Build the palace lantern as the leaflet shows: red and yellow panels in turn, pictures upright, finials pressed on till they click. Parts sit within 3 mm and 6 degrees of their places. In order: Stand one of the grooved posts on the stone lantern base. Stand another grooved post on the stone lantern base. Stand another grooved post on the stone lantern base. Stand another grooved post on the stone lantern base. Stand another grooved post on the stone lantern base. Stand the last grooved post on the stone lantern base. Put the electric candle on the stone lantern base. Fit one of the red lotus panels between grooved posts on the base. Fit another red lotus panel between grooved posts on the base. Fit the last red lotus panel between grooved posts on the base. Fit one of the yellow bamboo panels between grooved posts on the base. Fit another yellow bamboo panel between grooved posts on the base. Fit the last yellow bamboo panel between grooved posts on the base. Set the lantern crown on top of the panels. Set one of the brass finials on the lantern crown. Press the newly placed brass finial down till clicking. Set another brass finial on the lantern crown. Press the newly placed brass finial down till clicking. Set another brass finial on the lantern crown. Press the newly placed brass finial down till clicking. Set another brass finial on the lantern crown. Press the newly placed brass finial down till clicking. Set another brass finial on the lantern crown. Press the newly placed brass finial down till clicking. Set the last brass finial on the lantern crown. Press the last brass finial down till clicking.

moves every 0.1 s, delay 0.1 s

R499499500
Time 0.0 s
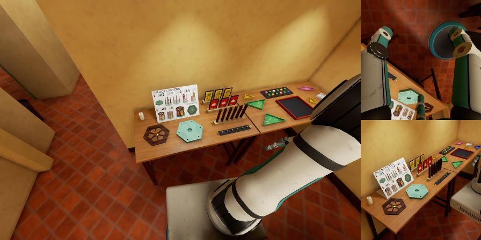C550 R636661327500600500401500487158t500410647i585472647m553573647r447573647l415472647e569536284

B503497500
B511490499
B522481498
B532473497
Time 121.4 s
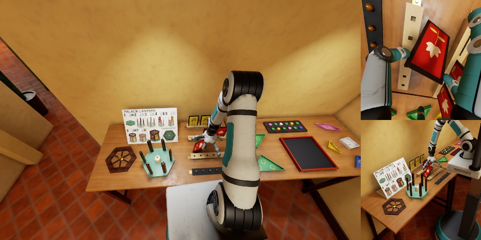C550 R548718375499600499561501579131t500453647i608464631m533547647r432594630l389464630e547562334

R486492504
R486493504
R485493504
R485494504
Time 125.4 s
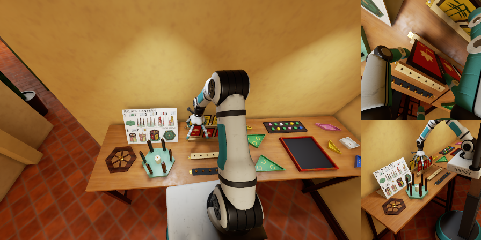C550 R528700400499600500596501472131t500453647i608464631m533547647r432594630l389464630e536561333

R501504498
R501504498
R501505498
R501505499
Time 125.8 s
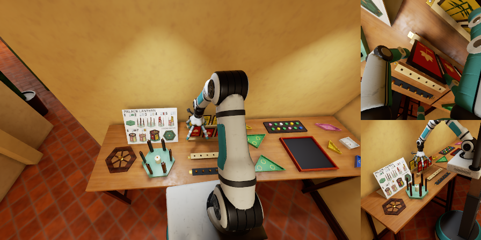C550 R528702399499600500596501472131t500453647i608464631m533547647r432594630l389464630e535562334

R501505499
R501505499
R501504499
R501504499
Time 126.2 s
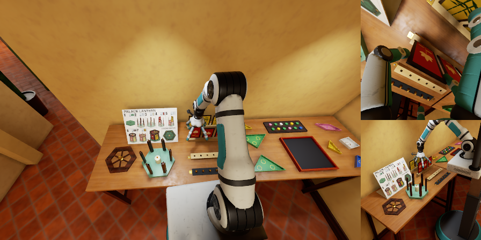C550 R528705399499600500596501472131t500453647i608464631m533547647r432594630l389464630e535563335

R501505499
R501505499
R501505499
R501504499
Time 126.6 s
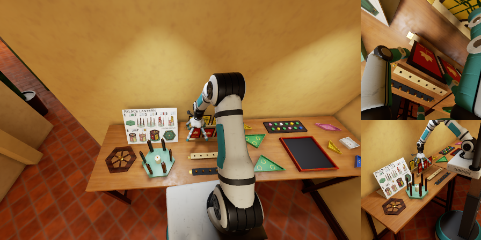C550 R528708399499600500596501472131t500453647i608464631m533547647r432594630l389464630e535565336

hold
hold
R501499499500501500500t500498500m500500501
Rt500497499m499500500
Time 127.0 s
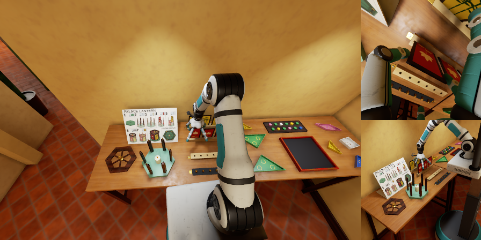C550 R528709399500600500596500472131t500453647i608464631m534546647r432594630l389464630e535566337

hold
Rm499500499
Rm500501499
hold
Rm500502500
hold
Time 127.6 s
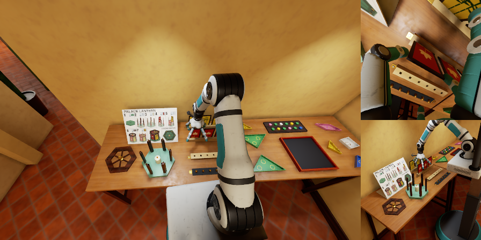C550 R528709399500600500596500471133t500450646i608464631m534547647r432594630l389464630e535566337

Rm499501501
Rm498500501
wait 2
R501496499i503500498
R501491499m499501499
R501483499
R501477499m501500499
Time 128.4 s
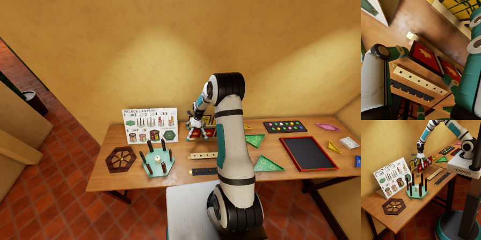C550 R528706399500600500596500471133t500450646i610465630m532547647r432594630l389464630e535565336

R501477499
R501481499m502500500
R501488500m502501500
hold
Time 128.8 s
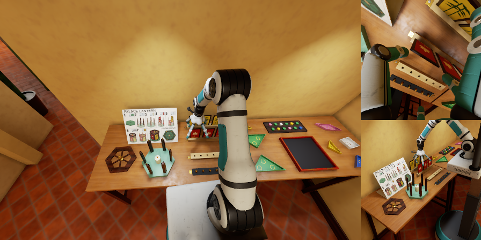C550 R528698399500600500596500471133t500450646i611465630m533547646r432594630l389464630e536559332

hold
hold
Rt500481500i502499499m499498500r513481514l498500499
Rt500485500m497495500r518475516
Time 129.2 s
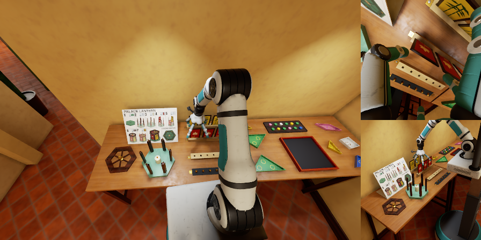C550 R528697399500600500596500471134t500449646i611464630m534547646r432594631l389464630e536559331

Rt500492500m495493500r518475513l499500500
Rt500503500m494491500r512483506
Rt500503500m493491500r509488502
Rt500502500m493491500r507490501
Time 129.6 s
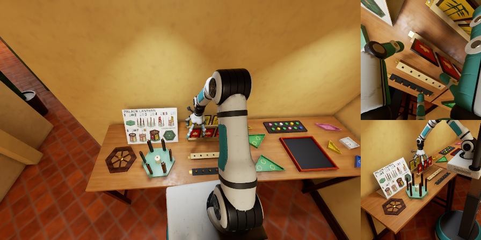C550 R528697399500600500596500471112t500438647i613464629m529540647r452566646l387463629e536559331

Rt500503500m493491500r507490500
Rt500505500m493490500r507491500
Rt500507500m493490500r507491500
Rt500508500m493490500r506491500
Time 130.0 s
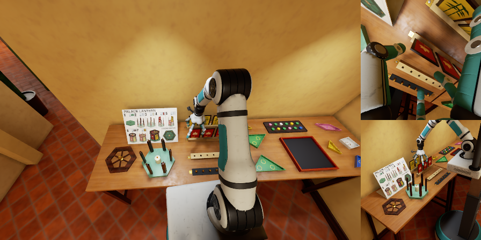C550 R528697399500600500596500471090t500442647i613464629m521529647r461554647l387464629e536559331

Rt500509500m493491500r506491500
Rt500510500m493491500r507491500
Rt500511500m497495500r507490500
Rt500511500m497496500r507490500
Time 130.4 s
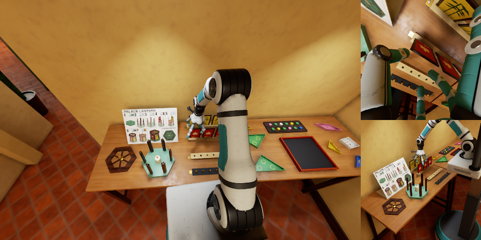C550 R528697399500600500596500471065t500454647i613464629m513518647r469543647l387464629e536559331

Rt500511500r507490500
Rt500511500r507491500
Rt500511500r507491500
Rt500511500r507491500
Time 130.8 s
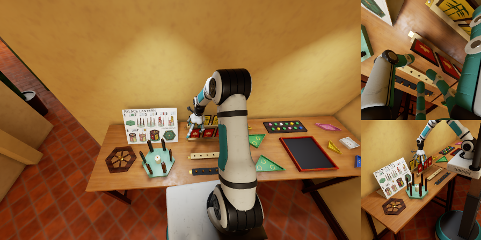C550 R528697399500600500596500471044t500468647i613464629m511515647r477532647l387464629e536559331

Rt500511500r507490500
Rt500506500r507490500
Rt500504500r507490500
Rt500505498i499500501m498497498r502497498l501500501
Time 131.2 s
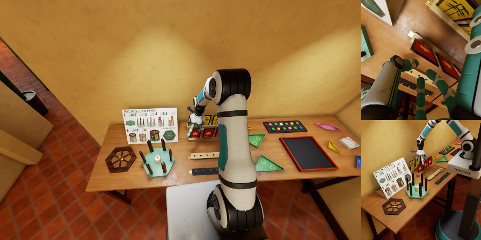C550 R528697399500600500596500471027t500479647i613464629m511515647r485521647l387464629e536559331

Rt500501499i500499500m500500499r501498499l500499500
Rr501499500
Rt500499501m501502501r502498501
hold
Ri500501500l499500499
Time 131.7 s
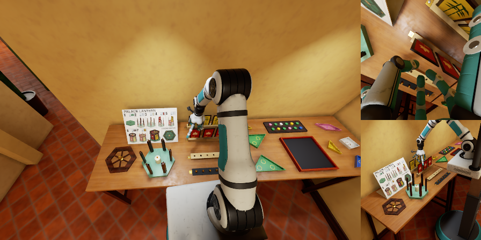C550 R528697399500600500596500471023t500481646i613463629m511515646r488517647l388463630e536559331

R501499499500497500500
R501499500500485500500
R501499502500473500500
R501500502500467500500
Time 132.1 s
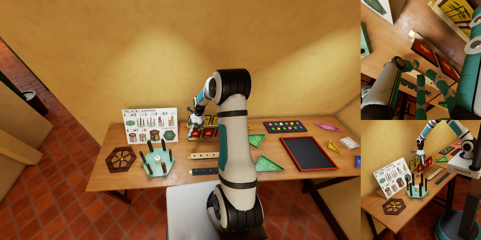C550 R528697400500600500598500481022t500481647i613464629m511516647r489516647l388463630e536559331

R501500501500466500500
R501499501500466500500
R501499501500466500500
R501500501500466500500
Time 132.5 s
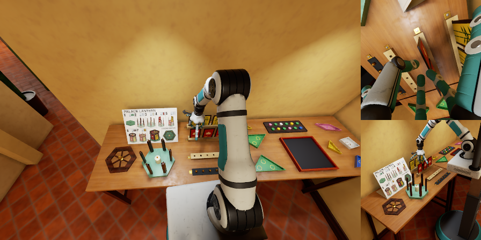C550 R528697401500600500595500531022t500481647i613464629m511516647r489516647l389463630e536560332

R502500501500466500500
R502499502500465500500
R501499502500465500500
R501500501500466500500
